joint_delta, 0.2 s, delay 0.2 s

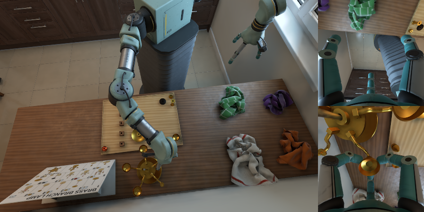R joints 92 51 -112 59 -107 85 50, 572 -502 157, 3 -6 -100, -38 92 -7, 35, tips 0 -29 132, 21 11 132, -21 11 132. L joints 110 29 -88 99 -112 121 -59, 472 113 396, 0 0 -100, 0 -100 0, 142, tips 0 82 147, 71 -41 147, -71 -41 147. Torso joints 466. Base. Camera 623 -553 1010, -31 25 -92, 66 75 -2

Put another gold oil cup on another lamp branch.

R518564493611471494553485t500502499i497498499m503498498
